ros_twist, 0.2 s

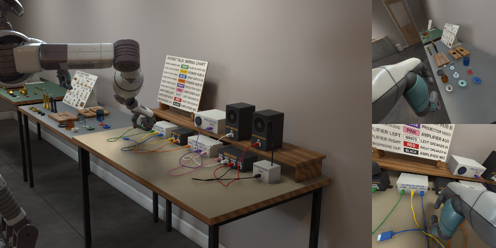R 743 -89 893, 7 28 -96, 92 -38 -5, 11, tips 24 36 133, 26 80 135, 9 54 93. L 569 513 1036, 24 0 -97, 0 -100 0, 11, tips 24 -36 133, 26 -80 135, 8 -54 93. Base. Camera -507 -2199 1571, 57 78 -26, 81 -59 0

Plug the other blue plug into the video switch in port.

right_twist: {linear: {x: -0.051, y: 0.160, z: -0.055}, angular: {x: -0.11, y: 0.05, z: 0.95}}
right_gripper: {position: 0.010}
right_thumb: {thumb_x: 0.000, thumb_y: 0.000, thumb_z: 0.000}
right_index: {index_x: 0.000, index_y: 0.000, index_z: 0.000}
right_middle: {middle_x: 0.000, middle_y: 0.000, middle_z: 0.000}
left_twist: {linear: {x: 0.000, y: 0.000, z: 0.000}, angular: {x: 0.00, y: 0.00, z: 0.00}}
left_gripper: {position: 0.011}
left_thumb: {thumb_x: 0.000, thumb_y: 0.000, thumb_z: 0.000}
left_index: {index_x: 0.000, index_y: 0.000, index_z: 0.000}
left_middle: {middle_x: 0.000, middle_y: 0.000, middle_z: 0.000}
cmd_vel: {linear: {x: 0.000, y: 0.000}, angular: {z: 0.00}}
